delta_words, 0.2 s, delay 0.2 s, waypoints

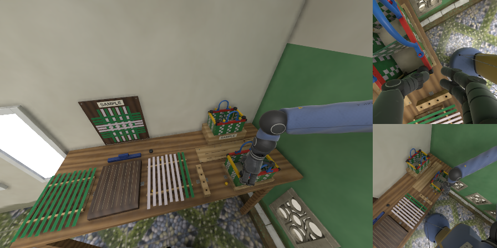R 308 639 328, 0 100 0, -31 0 -95, 25, tips 0 -24 176, 15 23 178, -15 23 178. Base. Camera 827, 0 65 76, 100 0 0

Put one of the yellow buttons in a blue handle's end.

R right 31 up 45 away 35 cw 8 close 6t500505499i500497499m500495499 B500500500
